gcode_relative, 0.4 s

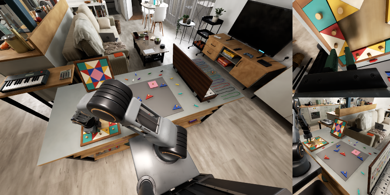R 323 379 83, 0 -2 -100, 96 -28 0, 22. Base. Camera 9 142 736, 55 -20 -81, -34 -94 0

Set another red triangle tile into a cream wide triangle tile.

G91 G1 X1.0 Y-93.7 Z10.1 A-2.1 B0.5 C-13.2 S25.5
